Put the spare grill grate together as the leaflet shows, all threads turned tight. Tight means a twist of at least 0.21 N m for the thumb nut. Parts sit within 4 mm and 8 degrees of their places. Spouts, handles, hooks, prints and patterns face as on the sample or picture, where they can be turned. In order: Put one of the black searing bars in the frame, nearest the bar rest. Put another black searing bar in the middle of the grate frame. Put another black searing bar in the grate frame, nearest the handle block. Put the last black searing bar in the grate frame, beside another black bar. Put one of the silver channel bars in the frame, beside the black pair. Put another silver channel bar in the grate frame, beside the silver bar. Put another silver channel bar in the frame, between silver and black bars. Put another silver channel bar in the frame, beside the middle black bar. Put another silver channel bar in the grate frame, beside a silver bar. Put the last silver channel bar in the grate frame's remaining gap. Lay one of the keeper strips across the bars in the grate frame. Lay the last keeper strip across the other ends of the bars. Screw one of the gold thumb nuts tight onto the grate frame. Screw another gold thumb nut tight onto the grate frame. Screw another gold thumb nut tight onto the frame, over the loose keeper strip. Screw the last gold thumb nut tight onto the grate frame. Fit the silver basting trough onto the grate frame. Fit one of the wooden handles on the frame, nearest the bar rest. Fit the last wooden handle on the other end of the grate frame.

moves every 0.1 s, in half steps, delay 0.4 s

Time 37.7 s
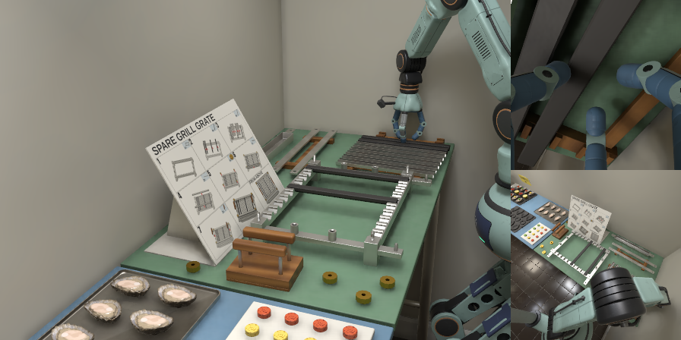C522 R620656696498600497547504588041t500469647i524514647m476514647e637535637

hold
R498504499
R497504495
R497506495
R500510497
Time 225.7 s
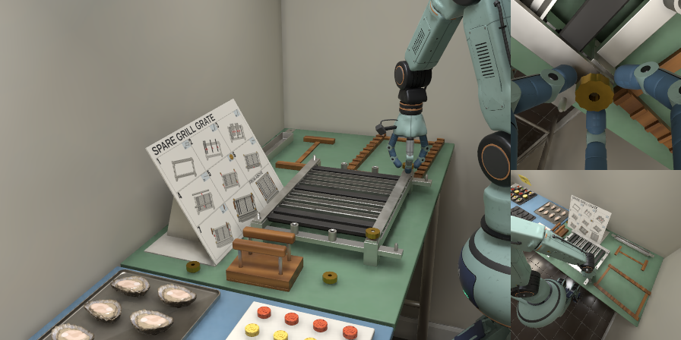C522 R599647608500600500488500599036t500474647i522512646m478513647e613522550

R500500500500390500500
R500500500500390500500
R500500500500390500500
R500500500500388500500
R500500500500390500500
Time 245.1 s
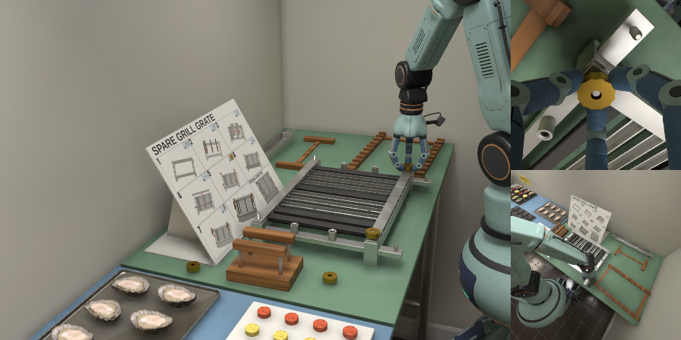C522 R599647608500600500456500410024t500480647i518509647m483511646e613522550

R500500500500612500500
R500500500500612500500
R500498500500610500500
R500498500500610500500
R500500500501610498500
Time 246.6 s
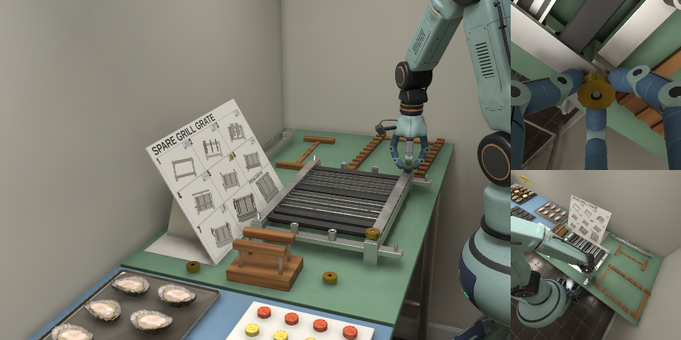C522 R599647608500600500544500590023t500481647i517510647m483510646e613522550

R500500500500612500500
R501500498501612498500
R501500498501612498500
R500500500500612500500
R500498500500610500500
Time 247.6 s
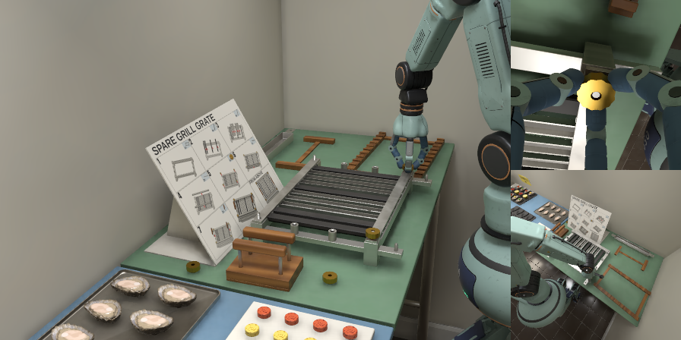C522 R599647608500600500557500418023t500481647i517510647m483510646e613522550

Rt500508497i490495496m508494496
Rt500503499i496498499m503498499
R500500500500492500500t500499500i501500500m499500500
R500500500500454500500t500497500i502501500m498501500
R500500500500416500500t500495499i504502499m496502499
R500500500500398500500t500495499i505502499m496503499
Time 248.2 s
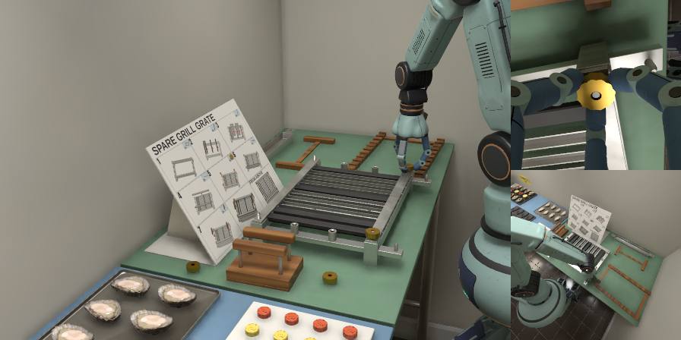C522 R599647608500600500541500409024t500480647i517510647m482510646e613522550

R500500500499394502500m497503500
R500500500499394502500t500499500i502501500m499501501
R500500500500392500500
R500500500500394500500
R500500500500394500500
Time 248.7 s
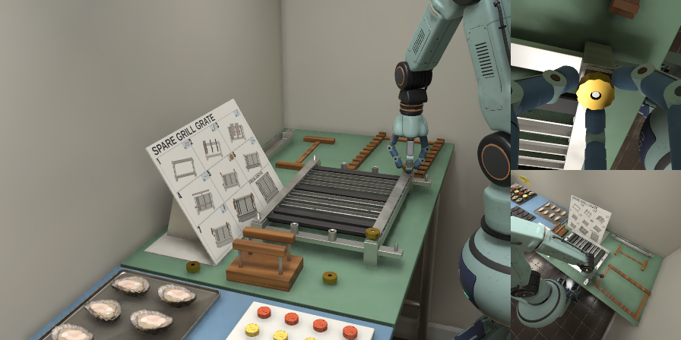C522 R599647608500600500587500450035t500474646i522512646m478513646e613522550

R500500500499392502500
R500500500499394502500
R500500500500392500500
R500500500500394500500
R500500500499394502500
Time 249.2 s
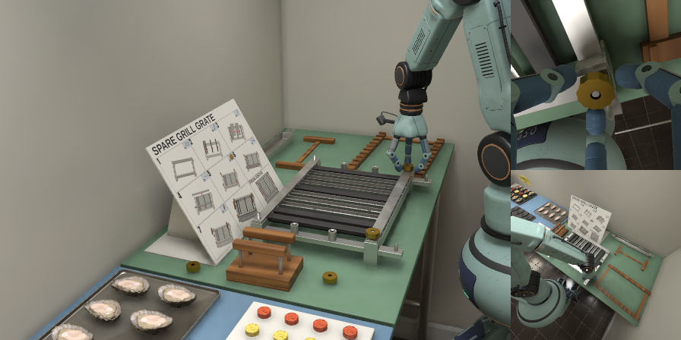C522 R599647608500600500588500547037t500474646i523513646m477513647e613522550

R500500500499392502500
R500500500500392500500
R500500500500392500500
R500500500500394500500
R500500500500396500500
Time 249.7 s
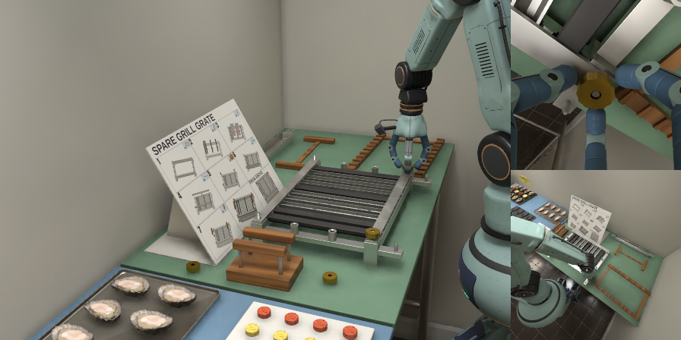C522 R599647608500600500508500600037t500474646i523513646m477513647e613522550

R500500500500392500500
R500500500499392502500
R500500500499392502500
R500500500500392500500
R500500500500394500500
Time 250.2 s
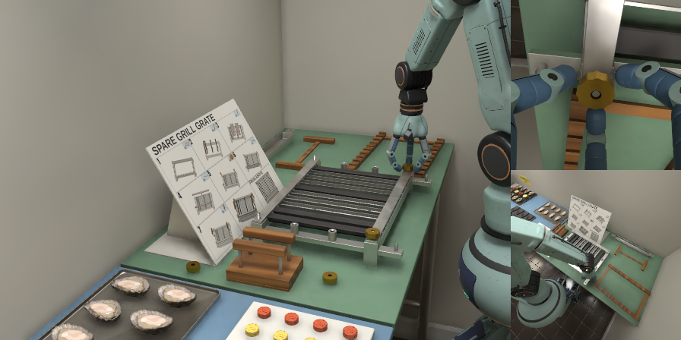C522 R599647608500600500420500560037t500474646i523513646m477513647e613522550

R500500500500400500500
R500500500500438500500
hold
hold
R500500500500500500500
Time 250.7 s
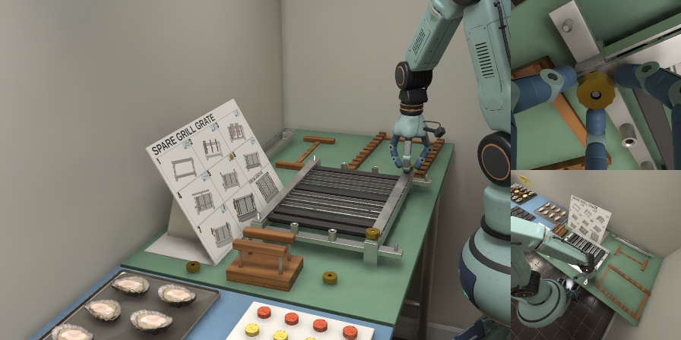C522 R599647608500600500407500464037t500474646i523513646m477513647e613522550

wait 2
Rt500505500i496498500m504497500
hold
R500500500500502500500t500505500i496498500m505497500
Rt500505500i496498500m505498500
R500500500500502500500t500499500i496498500m501500500
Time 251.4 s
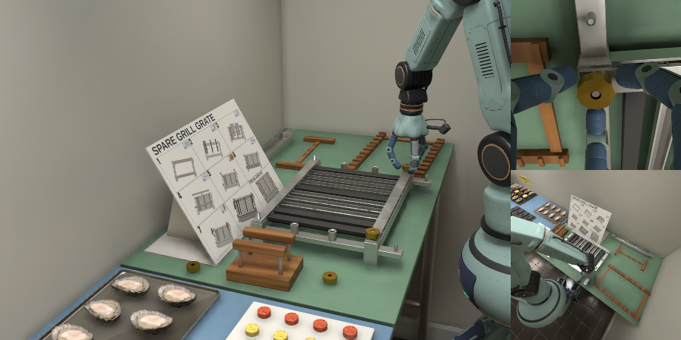C522 R599647608500600500415500448035t500475646i522513646m478513647e613522550

R500500500500508500500t500501500i499499500m502499499
R500500500500540500500t500507497i492496496m509494495
R500502500500576500500t500513494i486492492m516490491
R500502500500594500500t500514494i484492492m517489491
R500500500501596498500t500514494i484492492m517489491
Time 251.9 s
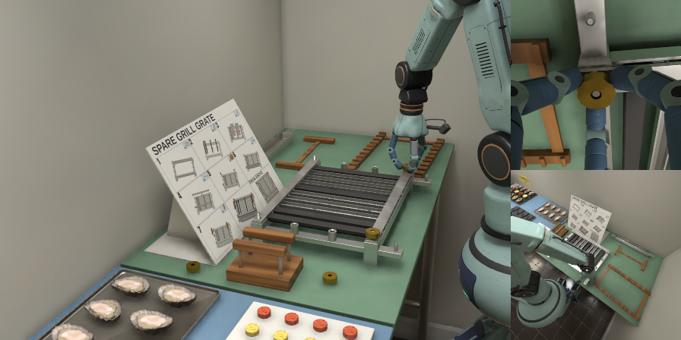C522 R599647608500600500413500451027t500478647i519510647m481511647e613522550

R500500500501596498500t500515493i482491490m518488490
R500500500500596500500
R500500500500598500500
R500500500500596500500
R500500500500596500500
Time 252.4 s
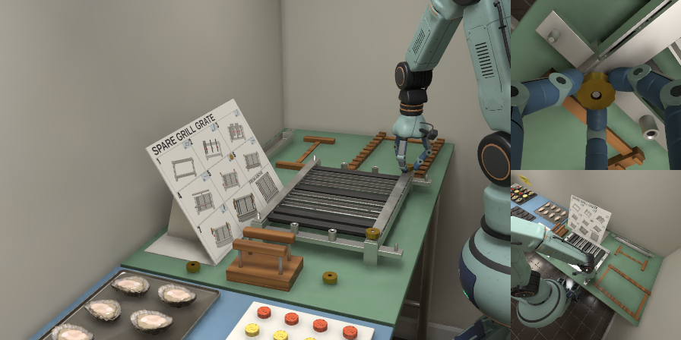C522 R599647608500600500404500529023t500481646i518509646m483510646e613522550

R500500500500596500500
R500500500500598500500
R500498500500596500500i482492490m517487490
R500500500500596500500
R500500500501592498500
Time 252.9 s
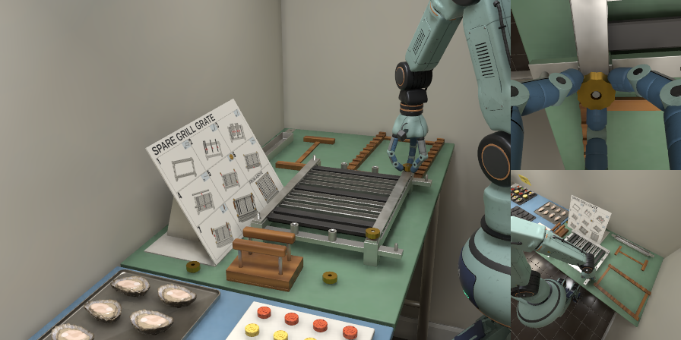C522 R599647608500600500464500593023t500481646i518509646m483510646e613522550

R500498500501578498500
R500500500500564500500
R500500500500556500500
R500498500500554500500
R500498500500554500500
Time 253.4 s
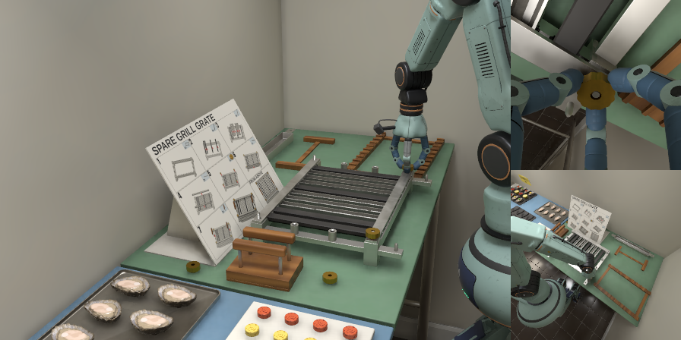C522 R599647608500600500547500588023t500480646i517509646m483510646e613522550

R500500500500550500500
R500500500500532500500
Ri481493491m516486490
hold
hold
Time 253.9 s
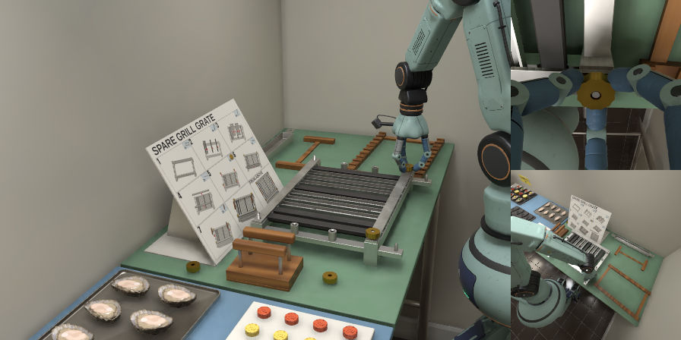C522 R599647608500600500584500554023t500481646i518509646m483511646e613522550

R500498500501522498500
R500498500501546498500i480494490m515485490
R500500500500552500500
R500500500500552500500
R500498500500552500500
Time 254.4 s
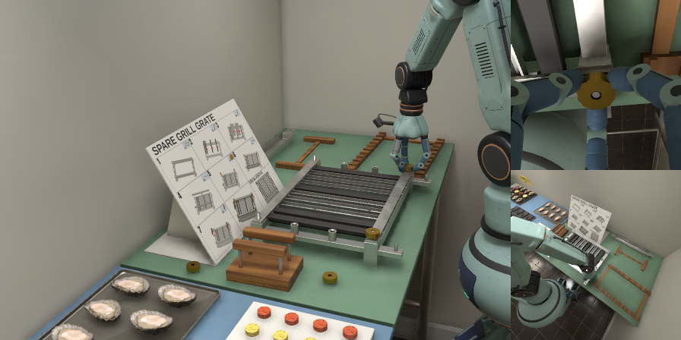C522 R599647608500600500590500544023t500481646i518509646m484511646e613522550

R500498500500554500500i479496490m514483490
R502500501500554500500m513481490
R502500501501554498500
R500498500501554498500i478500491m512478490
R500498497500550500500i479503492m511476489
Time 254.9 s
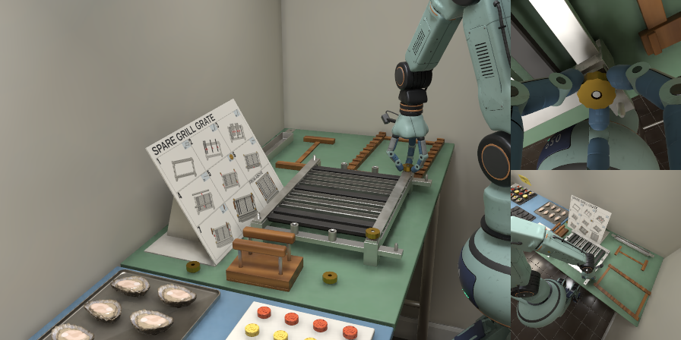C522 R599647608500600500600500497024t500480646i519507646m485513646e613522550

R500500497500532500500i478505492m510474489
hold
R500498497500504500500t501515493i478507492
Ri479499491
R500500500t500512495i484497493m513489493
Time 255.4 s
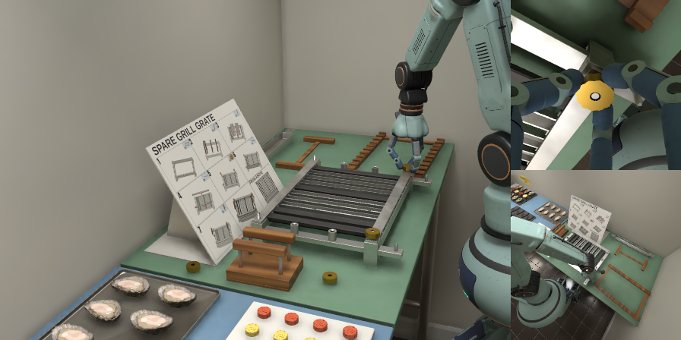C522 R599647608500600500590500456023t500480646i519504645m486515646e613522550

Rt500504498i495498498m504495498
Rt500499500i501500500m499500500
Rt500497500i503501500m497501500
R500498500t500495500i504502500m496502500
R500490500t500492500i507504500m493504499
R500482500t500494500i505503500m495504499
R498474499t500497500m497503500
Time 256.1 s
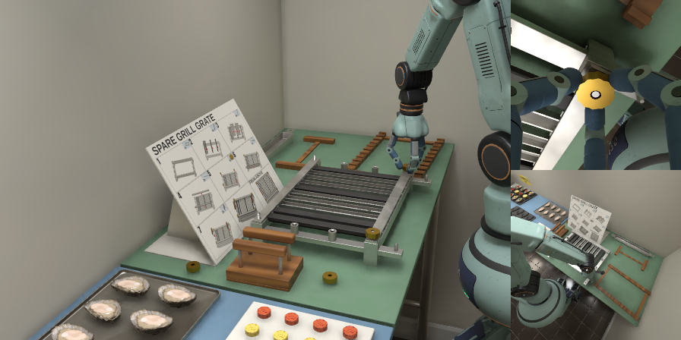C522 R599647608500600500589500455028t500478647i519511646m481510647e613522550

R497472495500498500500
R485478480500488500500
R471488466500472500500
R461494453500446500500
R456498446500422500500
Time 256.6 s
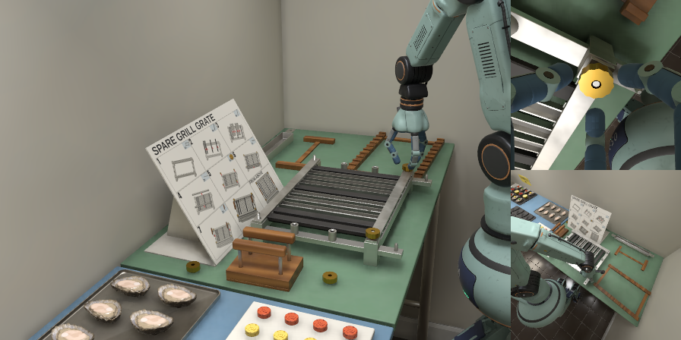C522 R599642608500600500589500455042t500471647i525514646m475514647e615521546

R448500437499410502500
R442500429497408500500
R440500425497408500500
R440500422499408502500
R440500422499408502500
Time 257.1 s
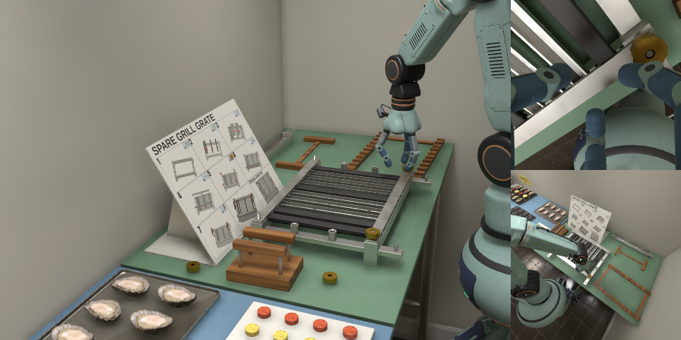C522 R588640594500600501599500510042t500471647i525514646m475514647e617519537

R441500423497408500500
R441500421497408500500
R444500420497408500500
R445500419496408502500
R447500420496410502500
